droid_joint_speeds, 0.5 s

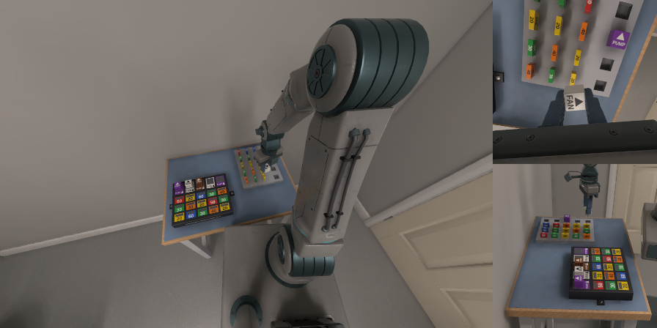R joints 1 16 9 133 -5 31 -16, 410 39 109, 1 0 -100, 46 -89 1, 27. Torso joints 508. Camera -5 147 710, 59 -3 -81, -5 -100 0

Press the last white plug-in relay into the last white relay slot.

[-0.41, 0.15, 0.37, -0.22, -0.25, 0.12, -0.29, 1.00, 0.000]
